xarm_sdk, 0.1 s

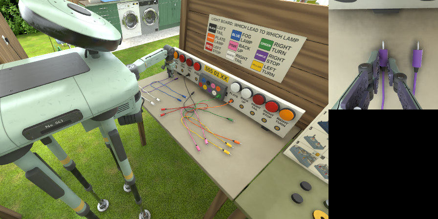R 801 407 840, 19 9 -98, 1 -100 -9, 13. Base. Camera 44 -544 1559, 43 60 -68, 81 -59 -1
arm.set_servo_cartesian([800.6, 407.1, 840.5, -174.6, -11.0, -0.4])
arm.set_gripper_position(91)
base.move(0.0, 0.0, 0.0)

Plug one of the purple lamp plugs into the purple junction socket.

arm.set_servo_cartesian([800.5, 406.4, 849.5, -174.7, -11.0, -0.4])
arm.set_gripper_position(0)
base.move(0.1, 0.0, 0.0)
